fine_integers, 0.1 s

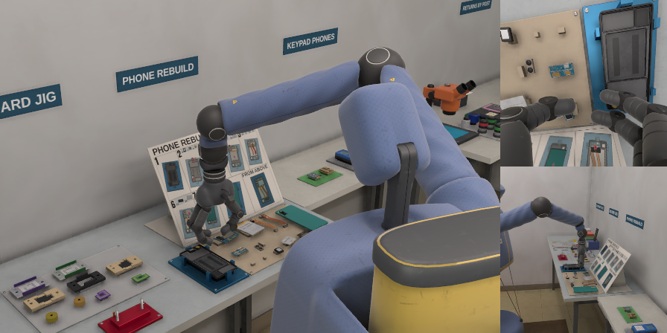R 775 60 52, 1 -4 -100, -18 98 -4, 29, tips 0 -23 159, 15 34 168, -15 22 160. Base. Camera -699 554 935, 85 -34 -40, -37 -93 1
77532,5974,5174,-2856,31206,-585,2863,0,-2326,15872,1517,3367,16776,-1517,2207,15992,0,0,0

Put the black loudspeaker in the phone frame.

75613,1249,5145,-2457,31336,-413,2525,0,-2414,15882,1517,2367,16076,-1517,2345,15989,-11,12,5
